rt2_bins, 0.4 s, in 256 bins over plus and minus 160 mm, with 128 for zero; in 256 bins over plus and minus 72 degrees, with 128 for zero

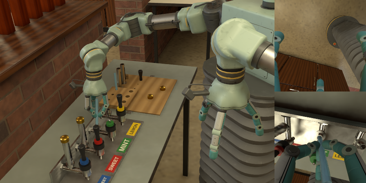R 515 -364 129, 12 9 -99, -93 -33 -14, 6, tips 0 -9 146, 11 7 147, -10 6 146. L 398 214 354, 0 0 -100, 0 -100 0, 142, tips 0 82 147, 71 -41 147, -71 -41 147. Base. Camera 862 665 849, -40 -76 -51, -87 50 -6

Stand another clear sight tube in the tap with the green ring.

0 134 132 123 117 140 127 255 128 128 128 128 128 128 128 128 128 128 128 128 128 128 128 0 128 128 128 128 128 128 128 128 128 128 128 128
